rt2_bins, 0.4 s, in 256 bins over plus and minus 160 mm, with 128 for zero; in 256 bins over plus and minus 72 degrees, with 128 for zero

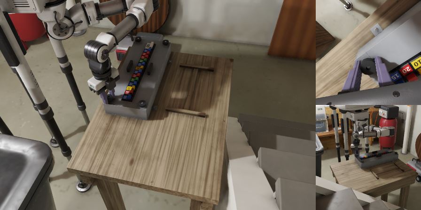R 443 -209 77, 1 0 -100, 59 81 1, 27. Base. Camera 711 -936 856, -7 67 -74, 100 7 -4

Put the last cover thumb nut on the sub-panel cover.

0 129 128 128 128 129 38 200 128 128 128
